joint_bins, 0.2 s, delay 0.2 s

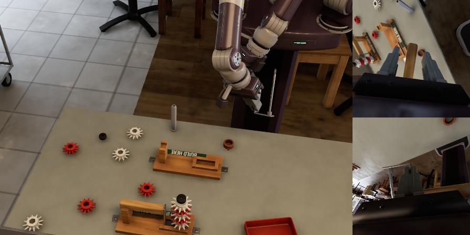R joints -2 41 6 90 -147 -58 7, 474 -74 1081, -18 46 -87, -48 -81 -33, 3. L joints -41 6 47 87 -136 -16 -133, 388 -149 1092, 22 -45 -87, -66 59 -47, 50. Torso joints 823. Base. Camera 1476 -172 2001, -70 -10 -71, -15 99 1

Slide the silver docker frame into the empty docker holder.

128 128 128 128 128 128 128 0 128 129 127 127 127 127 128 1 128 128 128 128
